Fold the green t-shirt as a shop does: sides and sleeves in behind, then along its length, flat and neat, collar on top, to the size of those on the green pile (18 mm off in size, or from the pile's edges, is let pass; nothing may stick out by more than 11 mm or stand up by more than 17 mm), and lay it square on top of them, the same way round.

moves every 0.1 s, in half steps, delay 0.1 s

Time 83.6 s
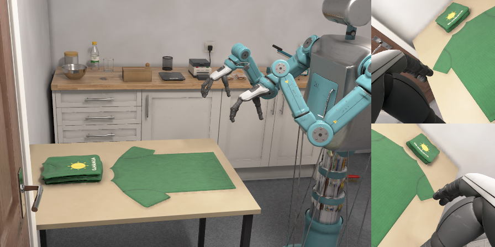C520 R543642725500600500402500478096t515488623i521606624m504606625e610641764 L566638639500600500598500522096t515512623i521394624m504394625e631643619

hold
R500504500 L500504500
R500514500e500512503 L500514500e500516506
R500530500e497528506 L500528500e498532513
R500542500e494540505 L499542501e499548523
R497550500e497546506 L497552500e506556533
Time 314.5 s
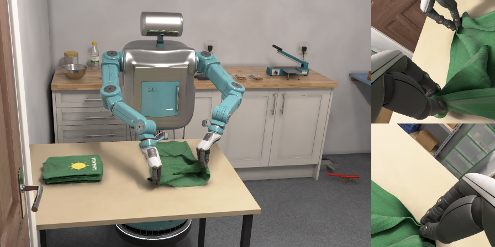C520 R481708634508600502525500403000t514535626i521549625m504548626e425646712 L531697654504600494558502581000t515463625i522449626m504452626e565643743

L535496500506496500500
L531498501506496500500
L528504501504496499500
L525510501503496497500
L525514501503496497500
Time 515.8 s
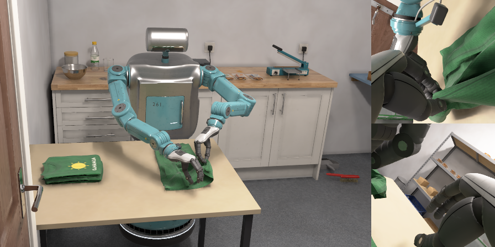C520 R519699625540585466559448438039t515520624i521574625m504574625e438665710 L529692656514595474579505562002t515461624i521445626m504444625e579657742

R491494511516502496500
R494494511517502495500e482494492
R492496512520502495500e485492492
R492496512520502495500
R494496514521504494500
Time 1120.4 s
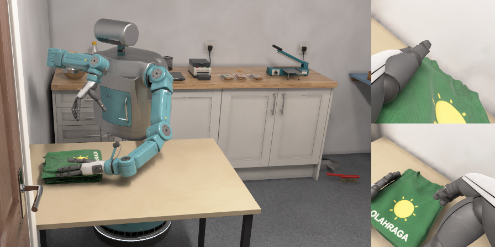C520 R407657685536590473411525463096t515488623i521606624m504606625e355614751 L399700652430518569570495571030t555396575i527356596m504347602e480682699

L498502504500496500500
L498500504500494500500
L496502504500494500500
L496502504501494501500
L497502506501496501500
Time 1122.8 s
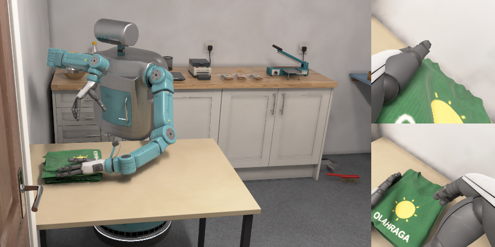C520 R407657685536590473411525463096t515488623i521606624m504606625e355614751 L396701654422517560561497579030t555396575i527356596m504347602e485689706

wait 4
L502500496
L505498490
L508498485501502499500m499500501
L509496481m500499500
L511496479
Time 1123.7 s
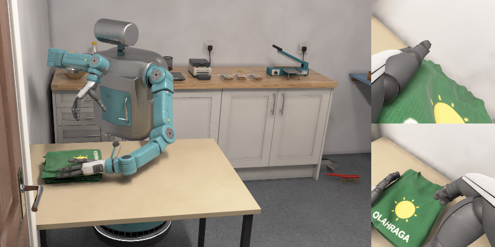C520 R407657685536590473411525463096t515488623i521606624m504606625e355614751 L397701651423517561561496579030t555396575i527356596m504347602e483687704

L513498482
L515498486500502497500
L513498491
L514500495
L516500499
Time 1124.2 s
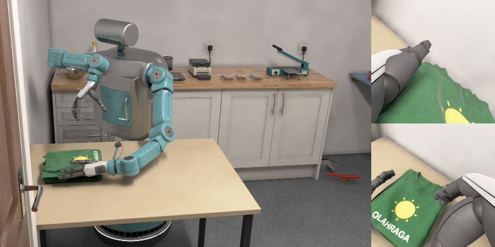C520 R407657685536590473411525463096t515488623i521606624m504606625e355614751 L401700648424518562562495578030t555396575i527356596m504346602e483685701

L520500504e520498501
L521498505e523498501
L524500505e523502504
L525500504
L528500504
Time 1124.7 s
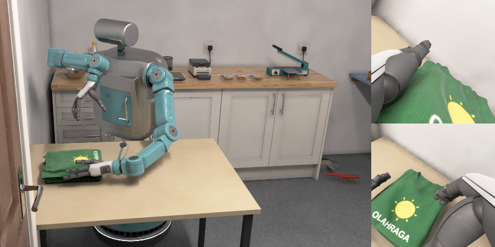C520 R407657685536590473411525463096t515488623i521606624m504606625e355614751 L406700649423518562562495578030t555396575i527356596m504346602e489685702

L530500505
L530500505
L530498505
L531500507
L529500508
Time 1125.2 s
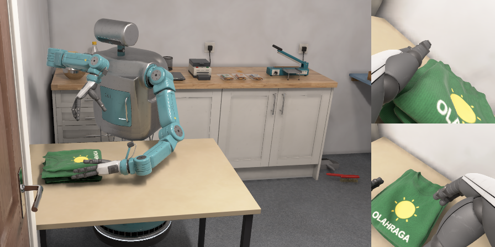C520 R407657685536589473411525463096t515488623i521606624m504606625e355614751 L414700651423518562562495578030t555396575i527356596m504346602e495685705

L528500507
L524500505
L523500504
L520500504
L514500503
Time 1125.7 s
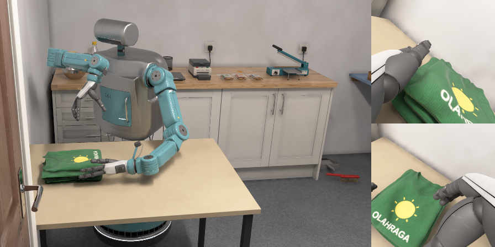C520 R407657685536589473411525463096t515488623i521606624m504606625e355614751 L421700652423518562562495578030t555396575i527356596m504346602e500686707

L504500502
hold
hold
hold
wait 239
L500498500497502500500
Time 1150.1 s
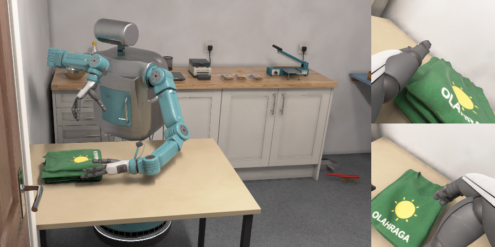C520 R407657685536590473411525463096t515488623i521606624m504606625e355614751 L421700652424518562562495578030t555396575i527356596m504346602e500686707

L501494501493502498500
L501492501490502498500
L503490500489502497500
L503490500489502497500
L501490501487502495500
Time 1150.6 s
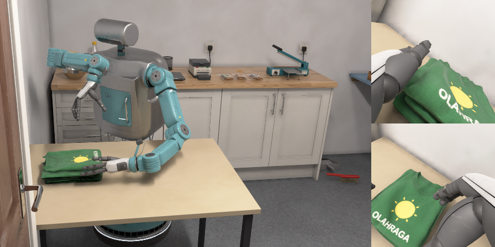C520 R407657685536590473411525463096t515488623i521606624m504606625e355614751 L422698652425524562564500577030t555396575i527356596m504346602e501685706

L501492501487502495500
L501490501486502497500
L501490501486504497500
L501492501486504497500
L501492501485504495500
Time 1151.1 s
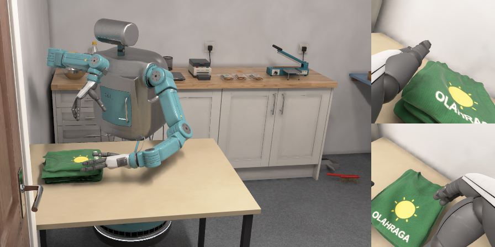C520 R407657685536590473411525463096t515488623i521606624m504606625e355614751 L422696652428534560566507575030t555396575i527356596m504346602e503683706

L501492501483502497500
L501494501483502497500
L501496501482504495500
L500498500482504495500
L500498500480504496500
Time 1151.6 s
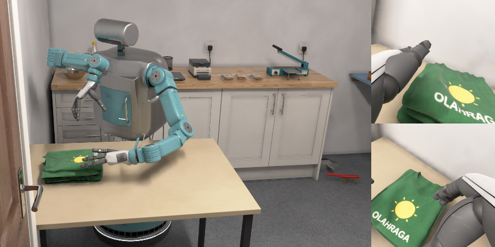C520 R407657685536590473411525463096t515488623i521606624m504606625e355614751 L422696653431546556568516571030t555396575i527356596m504346602e505682706

L501500501479504495500
L501500501479506495500
L501500501479506495500
L500502503478506493500
L500504503478504493500
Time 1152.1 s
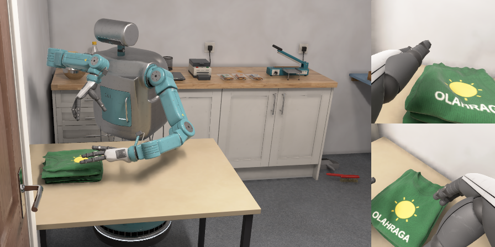C520 R407657685536590473411525463096t515488623i521606624m504606625e355614751 L423696653436560548572526564030t555396575i527356596m504346602e506682706

L500504503479504495500
L501504501479506495500
L501506501478506493500e510494499
L501506501476506495500
L500508503476506495500
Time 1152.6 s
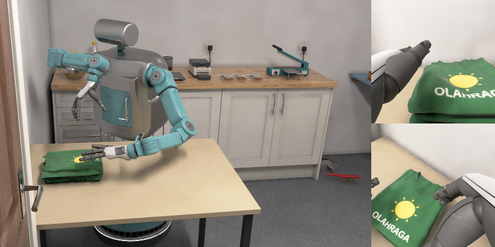C520 R407657685536590473411525463096t515488623i521606624m504606625e355614751 L423698653441571538577535554030t555396575i527356596m504346602e508681706

L500508503479504495500
L500508503479504495500
L500508503479506495500
L501510501478506493500
L500510503478506493500
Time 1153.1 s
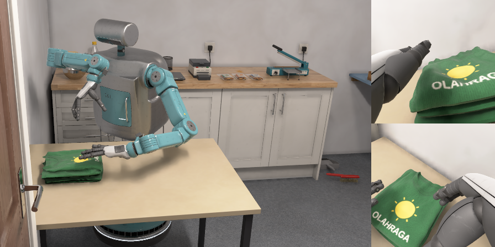C520 R407657685536590473411525463096t515488623i521606624m504606625e355614751 L423700653446580525581541543030t555396575i527356596m504346602e509681707

L500510503479504495500
L499508501479504495500
L500508500479504495500
L500510500483504497500
L501512501485502498500
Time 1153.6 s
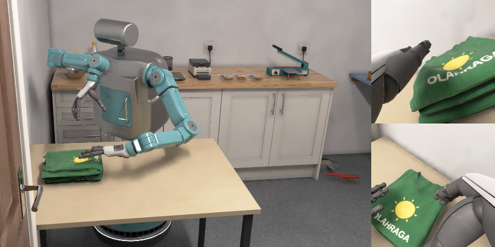C520 R407657685536590473411525463096t515488623i521606624m504606625e355614751 L423703653451586512584544532030t555396575i527356596m504346602e510682708

L500514500487502498500
L497514500489500500500
L497516500489500500500
L500516500489500500500
L500516500492500500500
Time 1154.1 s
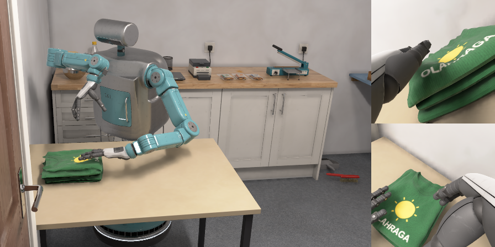C520 R407657685536590473411525463096t515488623i521606624m504606625e355614751 L423707652451587502585546526030t555396575i527356596m504346602e511684711

L500518500493500498500
L500520500
L499520501
L499520501
L500520503
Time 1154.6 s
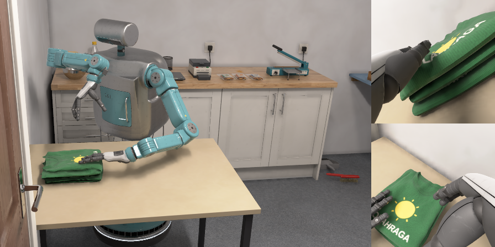C520 R407657685536590473411525463096t515488623i521606624m504606625e355614751 L423712652452588500585547525030t555396575i527356596m504346602e510686712

L498520504
L498520504
hold
hold
hold
